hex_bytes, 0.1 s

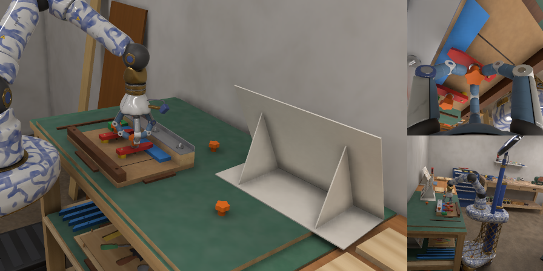R -167 518 1136, 0 100 -1, -72 -1 -70, 31, tips 0 -25 132, 20 10 132, -21 11 132. Base. Camera 593, 3 39 92, 100 -8 0

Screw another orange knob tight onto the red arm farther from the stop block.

7F88047F181B7F869EB888007CA80282781C7FF7D281C801800800800
